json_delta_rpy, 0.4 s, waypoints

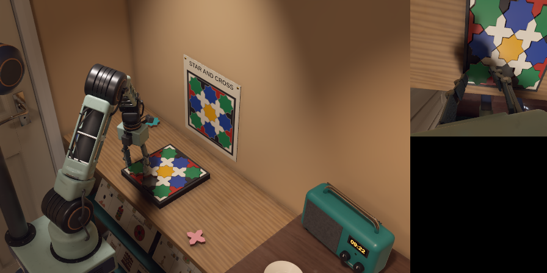R 404 230 57, 0 0 -100, 37 -93 0, 64. Base. Camera -295 -927 1241, 52 58 -62, 75 -67 0

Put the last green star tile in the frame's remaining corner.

{"arm": {"position": {"x": -0.3, "y": -0.3, "z": -6.8}, "grip": 0.40}}
